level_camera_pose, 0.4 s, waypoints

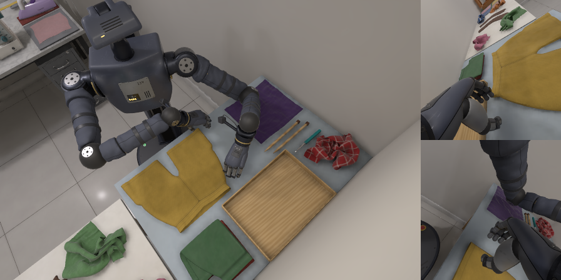R -132 955 595, 0 100 0, 80 0 60, 38, tips 15 22 124, 21 74 125, 4 75 125, -12 77 122, -28 80 110. L 15 944 390, 0 100 0, 49 0 87, 45, tips 15 -17 124, 21 -77 125, 4 -77 125, -12 -78 122, -28 -80 110. Base. Camera 1835, -7 88 48, 100 8 0
R467739399500600500580500560038t500500500i500500500m500500500r500500500l500500500 L504736347500600500549500587045t500500500i500500500m500500500r500500500l500500500 B500500500

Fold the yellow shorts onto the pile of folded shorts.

R468746399500600500579500561045t500495501i500503501m500501501 L494745337500600500573500569045t500501500r500501500
